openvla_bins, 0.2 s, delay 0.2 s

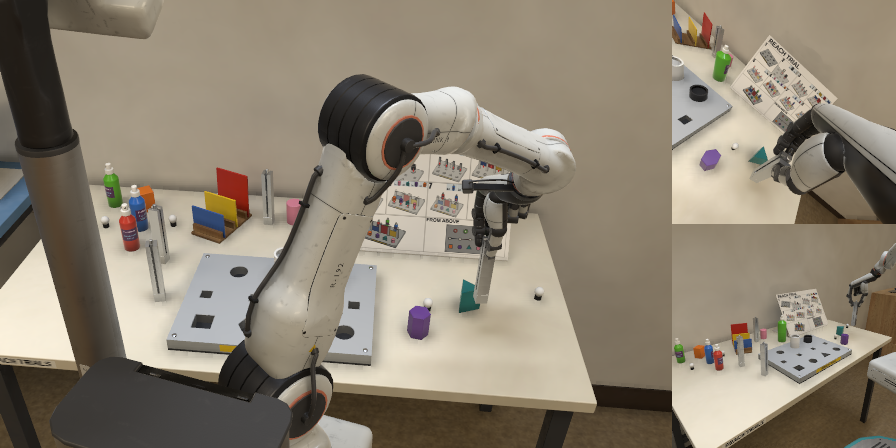R 301 38 1291, -1 83 56, -4 -56 83, 17, tips 21 46 177, 34 84 179, 9 85 178, -14 61 80, -31 60 72. Base. Camera 1736, 2 -83 -56

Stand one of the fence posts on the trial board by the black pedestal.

128 128 128 128 128 128 5 128 128 128 128 128 128 128 128 128 128 128 128 128 128 128 128 128 128
